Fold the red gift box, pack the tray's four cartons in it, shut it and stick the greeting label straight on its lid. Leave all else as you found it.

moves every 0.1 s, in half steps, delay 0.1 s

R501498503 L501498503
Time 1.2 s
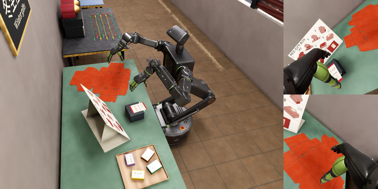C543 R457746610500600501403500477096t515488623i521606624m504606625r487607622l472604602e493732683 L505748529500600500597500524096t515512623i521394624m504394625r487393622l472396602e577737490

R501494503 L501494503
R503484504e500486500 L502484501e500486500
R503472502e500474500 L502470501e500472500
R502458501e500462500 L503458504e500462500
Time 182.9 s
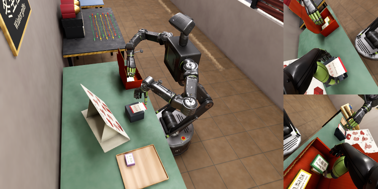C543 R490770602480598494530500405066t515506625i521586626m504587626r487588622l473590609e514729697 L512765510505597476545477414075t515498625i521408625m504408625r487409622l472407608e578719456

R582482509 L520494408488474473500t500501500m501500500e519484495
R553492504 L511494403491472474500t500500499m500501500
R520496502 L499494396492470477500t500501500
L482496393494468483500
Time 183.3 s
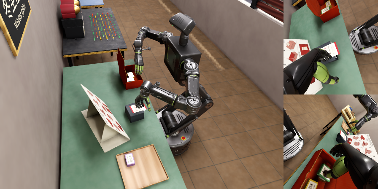C543 R505766604480598494530500405066t515506625i521587625m504587626r487588622l473590609e518726702 L517764490529592472554460426072t515497624i521410625m504409625r487409622l472407608e582716455

L469494393495466488500
L460494395498466495500t500499500
L459494397498466499500
L459494397497466505500
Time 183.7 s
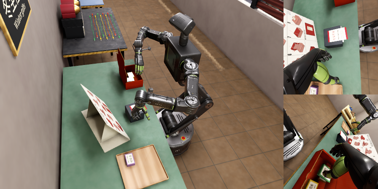C543 R505766604481598494530500405066t515506625i521587625m504587626r487588622l473590609e518726702 L512763467544587480566453442072t515497625i521410625m504410625r487409622l472407608e579716456

L461492398497466510500e478492506
L464492401496464516500
L465492407494466519500
L467492412493468521500
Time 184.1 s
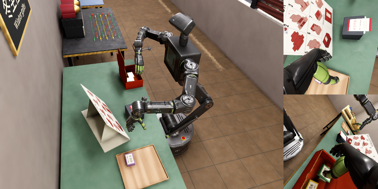C543 R505766603481598494530500405066t515506625i521587625m504587626r487588622l473590609e518726702 L504762446543590491582457462071t515496624i521410625m504410625r487409622l472407608e573715457

L468492418490468522500
L471494422486468524500
L472496427486470524500
L476502436486472524500
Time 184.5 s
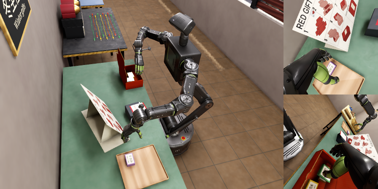C543 R505766603481598494530500405066t515506625i521587625m504587626r487588622l473590609e518726702 L497762426529595494595470489071t515496624i521410625m504410625r487409622l472407608e570715458

L479512447485472523500
L485528462484470525500
L492542477482470524500
L498556492480472523500
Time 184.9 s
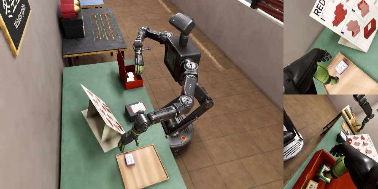C543 R505766603481598494530500405066t515506625i521587625m504587626r487588622l473590609e518726702 L493766415515598489598486512071t515496624i521410625m504410625r487409622l472407608e576719457

L501560503482476520500e550512494
L501540507490486513500
hold
L501498503m500499500
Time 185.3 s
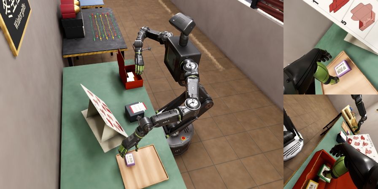C543 R505766603481598494530500405066t515506625i521587625m504587626r487588622l473590609e518726702 L492777414506598480596500527071t515496624i521410625m504410625r487409622l472407608e582720456

L501496503499500502500
hold
hold
hold
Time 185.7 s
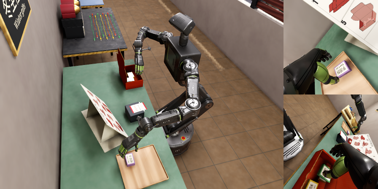C543 R505766603481598494530500405066t515506625i521587625m504587626r487588622l473590609e518726702 L492776414505598480596501527071t515496624i521410625m504409625r487409622l472407608e583720456

hold
L501496503
L500494504
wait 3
L500534500500502500500
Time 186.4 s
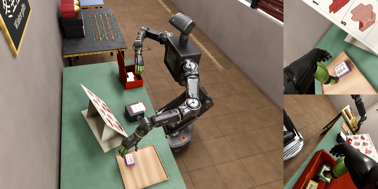C543 R505766603481598494530500405066t515506625i521587625m504587626r487588622l473590609e518726702 L492776414505598480596500527071t515496624i521410625m504409625r487409622l472407608e583720456

L499568497
L501572498501502498500
L502556501500502500500
L501548503
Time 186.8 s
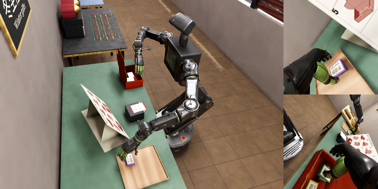C543 R505766603481598494530500405066t515506625i521587625m504587626r487588622l473590609e518726702 L492787414506598481597500526071t515496624i521410625m504409625r487409622l472407608e580724457

L503542502
L501524503
L502506501
hold
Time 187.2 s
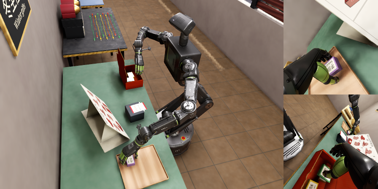C543 R505766603481598494530500405066t515506625i521587625m504587626r487588622l473590609e518726702 L492796414505598480597500525071t515496624i521410625m504409625r487409622l472407608e579728458

Lt500495500i500505500m500505500r500504500l501503501
hold
Lt500495500i500505500m500505500r500504500l500507501
Lt500496500i500505500m500505500r500505500
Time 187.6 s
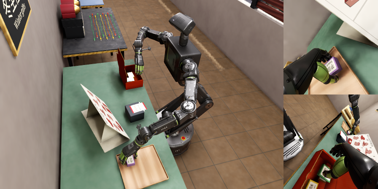C543 R505766604481598494530500405066t515506625i521587625m504587626r487588622l473590609e518726702 L492796414505598480597500525063t515492624i521414625m504414625r487412622l473410609e579728458

Lt500496500i500505500m500505500l500504500
Lt500496500i500505500m500505500r500505500l500504500
Lt500496500i500505500m500505500r500505500l500504500
Lt500496500i500505500m500505500r500505500l500504500
